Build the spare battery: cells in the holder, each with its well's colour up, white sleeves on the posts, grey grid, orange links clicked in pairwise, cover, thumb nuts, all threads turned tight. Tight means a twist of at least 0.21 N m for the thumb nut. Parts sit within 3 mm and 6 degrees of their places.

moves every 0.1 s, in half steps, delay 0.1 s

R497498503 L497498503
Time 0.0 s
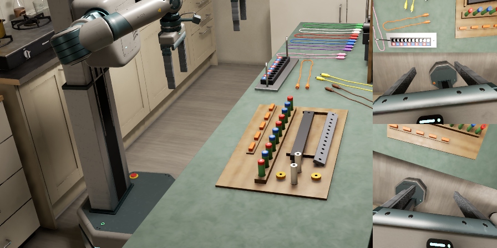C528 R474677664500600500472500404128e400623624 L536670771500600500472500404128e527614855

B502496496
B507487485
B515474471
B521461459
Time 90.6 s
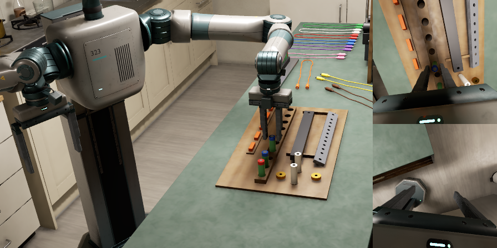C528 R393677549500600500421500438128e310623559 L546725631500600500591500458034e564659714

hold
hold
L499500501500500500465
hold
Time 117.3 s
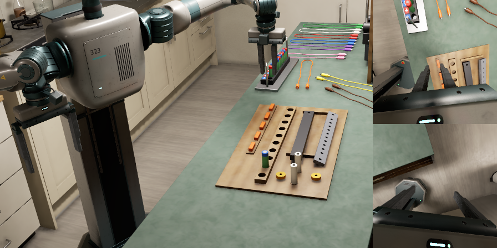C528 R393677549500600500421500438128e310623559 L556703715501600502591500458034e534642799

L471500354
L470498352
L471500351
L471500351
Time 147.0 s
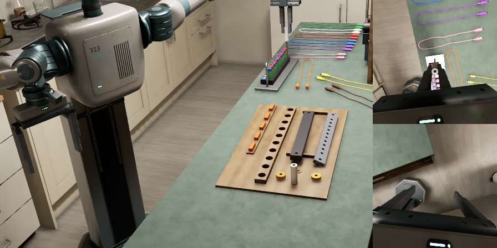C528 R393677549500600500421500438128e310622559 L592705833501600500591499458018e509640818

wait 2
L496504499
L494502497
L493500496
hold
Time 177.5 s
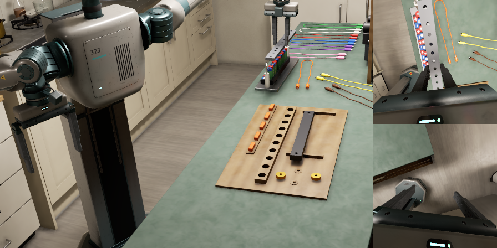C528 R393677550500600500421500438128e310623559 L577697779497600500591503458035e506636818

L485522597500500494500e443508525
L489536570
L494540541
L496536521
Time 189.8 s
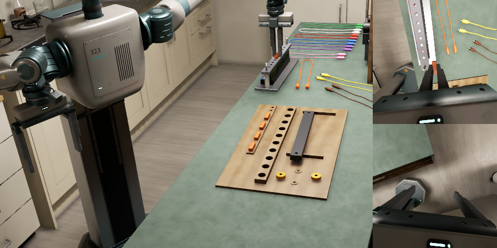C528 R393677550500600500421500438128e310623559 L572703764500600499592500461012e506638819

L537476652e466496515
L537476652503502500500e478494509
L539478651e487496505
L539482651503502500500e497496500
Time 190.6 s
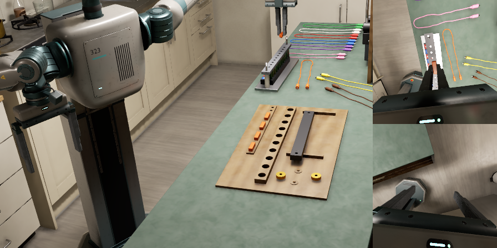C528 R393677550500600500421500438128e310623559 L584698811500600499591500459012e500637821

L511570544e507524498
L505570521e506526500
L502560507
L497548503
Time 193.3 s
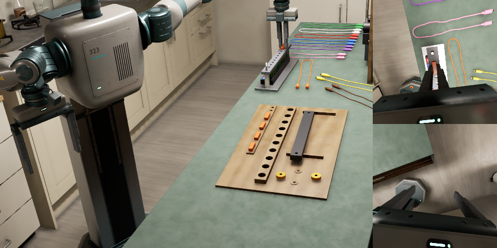C528 R393677549500600500421500438128e310622559 L586717821501600500591499458013e502643821

hold
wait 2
L497518500
L497504500e500502500
L497498500e503502500
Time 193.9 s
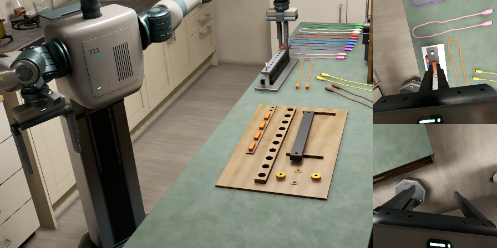C528 R393677549500600500421500438128e310622559 L586717821501600500591499458013e502643821

L497498500500500503516
hold
hold
hold
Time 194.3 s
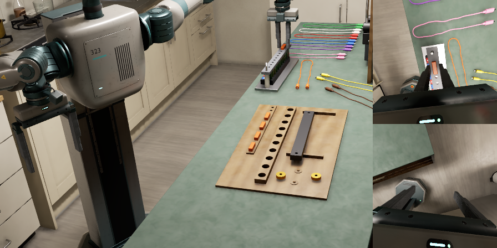C528 R393677550500600500421500438128e310623559 L587718821500600500591500458029e502643821

L497492500
L497482500
L497466500
L497442500
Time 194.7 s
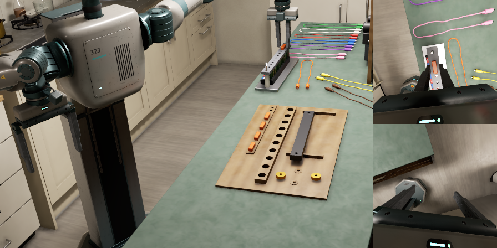C528 R393677550500600500421500438128e310623559 L586716821500600500591500458029e502643821

L494422494
L488418475e493476502
L482426449e485482505
L474444414e487486505
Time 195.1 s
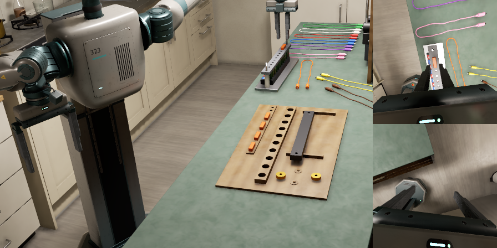C528 R393677550500600500421500438128e310623559 L586705819500600500591500458029e501639821

L466464388499498499500e486490506
L459484369e490498504
L456498361
L454508357499498501500
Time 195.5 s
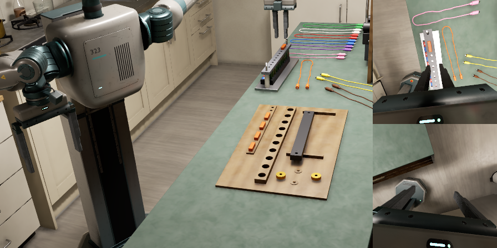C528 R393677550500600500421500438128e310622559 L581700802501600501591500459029e499637822

L454512354499496501500
L456514352e528504488
L454516354e532508487
L454516354497498500500e545512479
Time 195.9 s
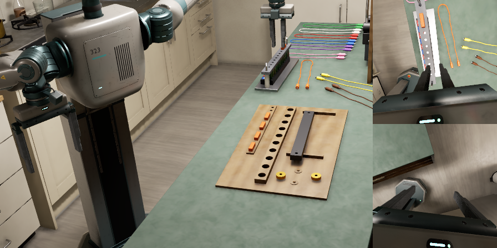C528 R393677550500600500421500438128e310622559 L575702779500600501592500460029e500637821

L454516354
L454514354497498500500
L456514352
L456514352499498501500
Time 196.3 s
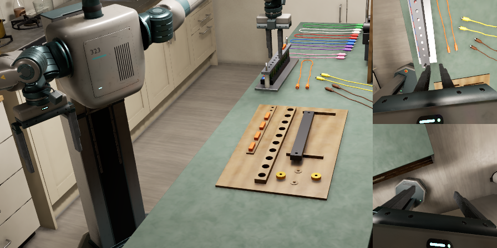C528 R393677550500600500421500438128e310622559 L568704756501600501592500461029e507638818

L456516355499496501500e589514441
L456516355e592520439
L454516357e596524429
L456514355
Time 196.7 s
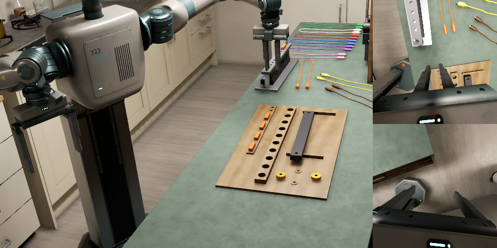C528 R393677549500600500421500438128e310623559 L561707733500600501593500463029e521639810

L456516355497498500500
L457524357
L456532361499498501500
L461548376499498501500
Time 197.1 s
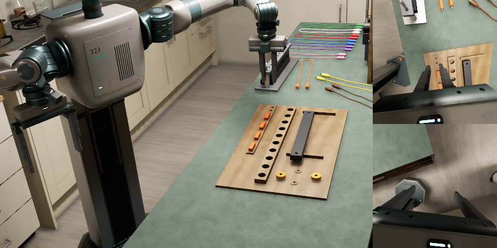C528 R393677549500600500421500438128e310622559 L555710710500600500593500464029e537642796

L467564399
L476578433
L486584462
L493574485
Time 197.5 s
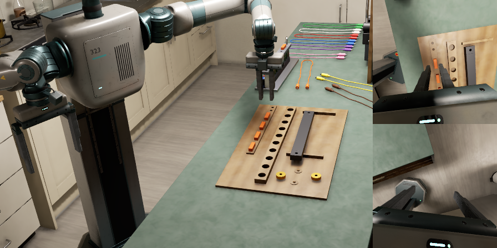C528 R393677549500600500421500438128e310622559 L550720694500600501593500464029e549647780

L497560497
L497538500
hold
hold
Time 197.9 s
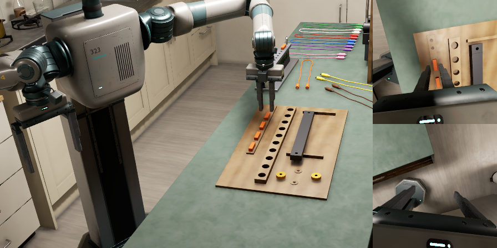C528 R393677550500600500421500438128e310622559 L550730693500600500593500464029e550649777

hold
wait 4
L501498501
hold
hold
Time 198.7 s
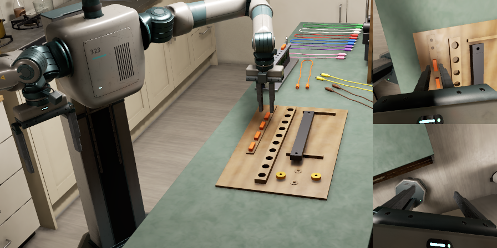C528 R393677549500600500421500438128e310622559 L550730693500600500593500464029e550649777

L499498501
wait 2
L499512501
L500524500
L500532500
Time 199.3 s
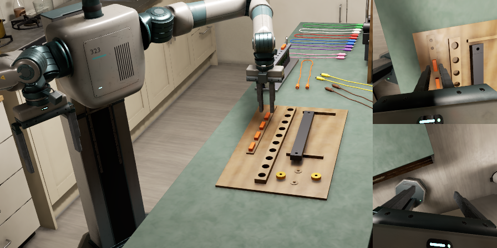C528 R393677549500600500421500438128e310622559 L550731693500600500593500464029e550649777

L499530501
L499522501
hold
hold
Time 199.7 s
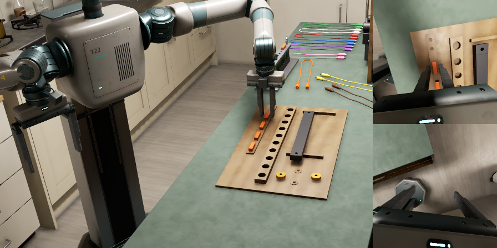C528 R393677549500600500421500438128e310622559 L550736693500600500593500464029e551650777

L499500501500500500471
hold
hold
hold
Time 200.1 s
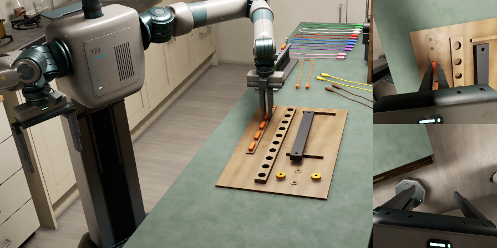C528 R393677549500600500421500438128e310622559 L550736693500600500593500464013e551651776

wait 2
L499484501
L499468501
L500442503
L500422506
L505410524
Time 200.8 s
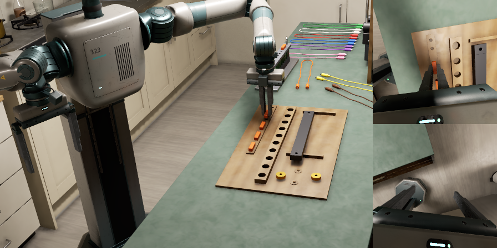C528 R393677549500600500421500438128e310622559 L550732693500600500593500464013e550650777

L510410548
L519418582
L526430606500502500500e433470593
L531444627e417474601
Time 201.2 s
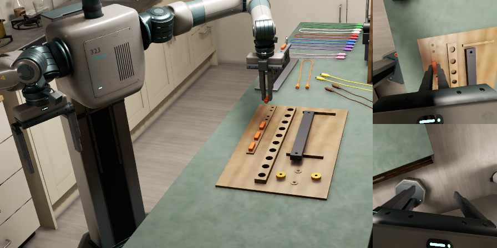C528 R393677549500600500421500438128e310622559 L552719699500600500593500464013e546646784

L534458635
L534466638500502500500
L534472641
L536472642501502499500
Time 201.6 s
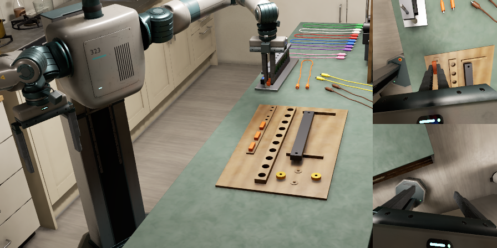C528 R393677550500600500421500438128e310623559 L557711719500600499593500463013e532641801

L536472642501502499500e408482567
L536472642501504499500e412492560
L536472642
L534474644
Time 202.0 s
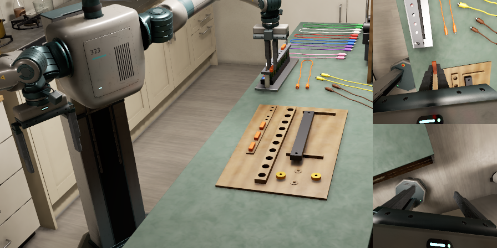C528 R393677550500600500421500438128e310623559 L563707741500600499592500462013e516638813

L534474644501502499500
L534472644e438490530
L536472642503502500500e450496524
L536472642503502500500e457498519
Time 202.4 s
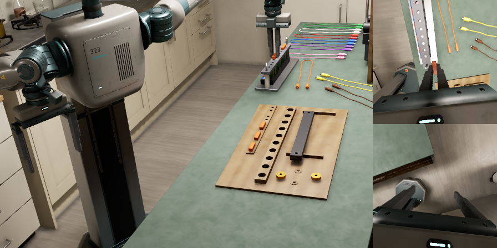C528 R393677550500600500421500438128e310622559 L569703763500600499592500461013e504636819

L536474642e468494513
L536478642501502499500e473494510
L536484642501502499500e482498507
L533498634501504499500
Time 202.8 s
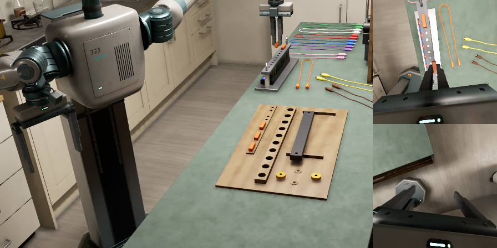C528 R393677550500600500421500438128e310623559 L575699786500600499591500460013e498636822

L528514621
L522538593
L514556563
L508566535e506522500
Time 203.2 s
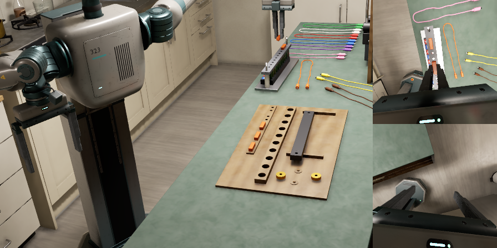C528 R393677550500600500421500438128e310622559 L580700805500600499591500458013e497636823

L502564516e501526501
L500554506
L499542501
L497528500
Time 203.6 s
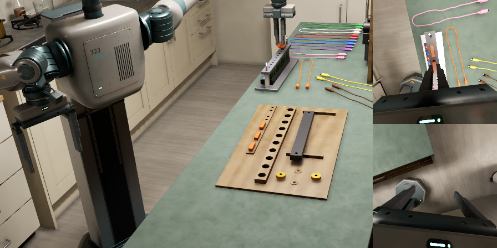C528 R393677550500600500421500438128e310623559 L581711810500600500591500458013e497640823

L497516500
hold
hold
hold
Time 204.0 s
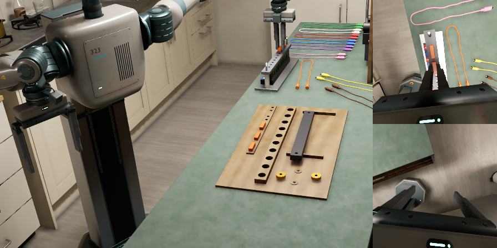C528 R393677550500600500421500438128e310622559 L581715809500600500591500458013e497641823

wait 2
L497502500
L496508502
L496512502
L497514500
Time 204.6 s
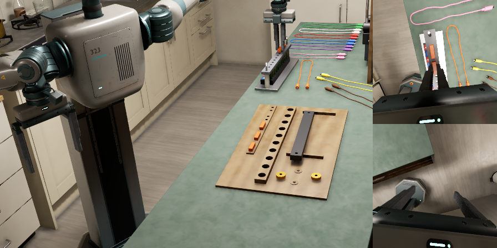C528 R393677550500600500421500438128e310622559 L581716809500600500591500458013e497641823

L497518500
L497522500
L497528500
L497536500
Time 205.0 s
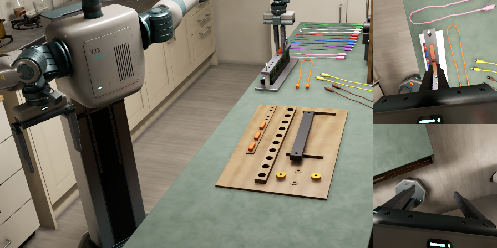C528 R393677549500600500421500438128e310622559 L581717809501600500591500458013e497641823

hold
hold
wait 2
L497518500
L497504500
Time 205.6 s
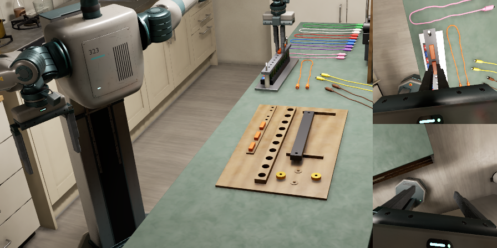C528 R392677549500600500421500438128e310622559 L581717809502600500591499458013e498642823

L497500500e496504502
L497500500499500501516
L497498500499500501500
hold
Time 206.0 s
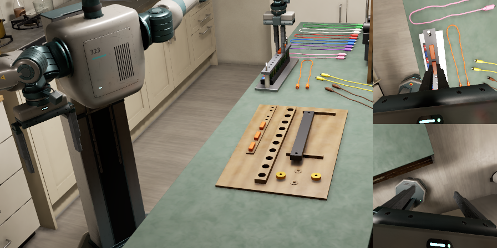C528 R393677550500600500421500438128e310622559 L581718809501600500591500458021e497642823

hold
L497494500
L499482501
L499466501
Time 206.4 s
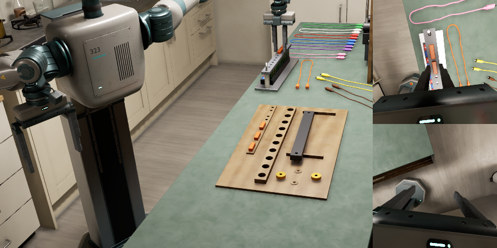C528 R393677549500600500421500438128e310622559 L581717809500600500591500458029e497642823

L496442499
L494424492
L488420472e494476500
L482428447e494482500
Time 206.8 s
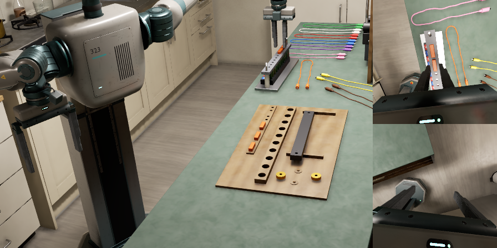C528 R393677550500600500421500438128e310622559 L581710809500600500591500458029e497639823

L473448413500498500500e497490500
L465466386e501490499
L459486367e510494496
L456502358e518498493
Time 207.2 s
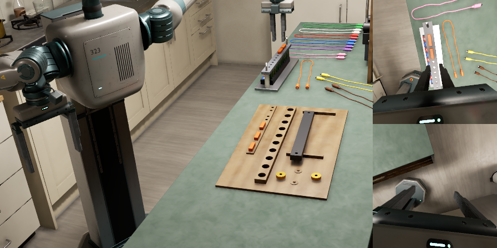C528 R393677550500600500421500438128e310622559 L578701798501600500591500459029e496637823

L454510354499498501500e527502490
L456514352e542506482
L456516352499498501500e548504479
L456518352499498501500e559508473
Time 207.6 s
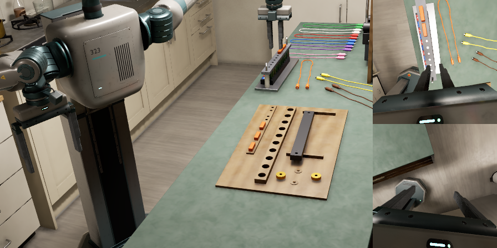C528 R393677550500600500421500438128e310623559 L571702775500600501591500459029e500636821

L454518351499498501500e567508467
L456516352497496500500e577508457
L454516354e582514452
L454516354
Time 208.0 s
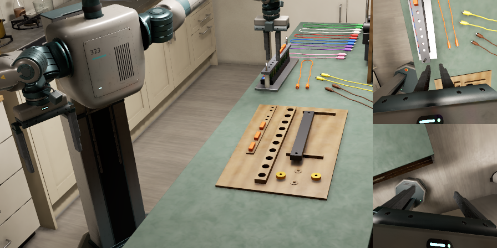C528 R393677550500600500421500438128e310623559 L565705752500600501592500461029e510637816

L454516354
L456516352499498501500
L456516352
L456516352
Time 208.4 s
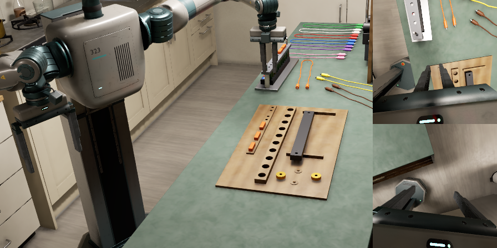C528 R393677550500600500421500438128e310622559 L558707728500600500592500462029e525640806

L456518355499498501500
L456518355
L456520355499496499500
L454528357
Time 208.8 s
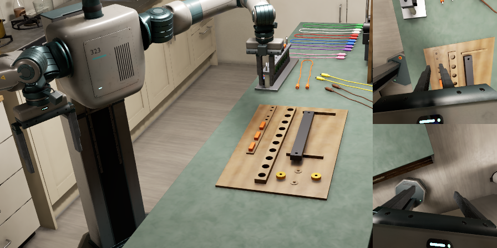C528 R393677549500600500421500438128e310623559 L552710705500600501593500463029e542644789

L457542365
L462556381e562536371
L471570412
L482576444
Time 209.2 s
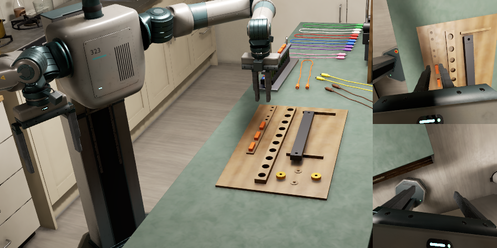C528 R393677549500600500421500438128e310623559 L545716683500600501593500464029e555650767

L489570471
L494558489
L497538497
hold
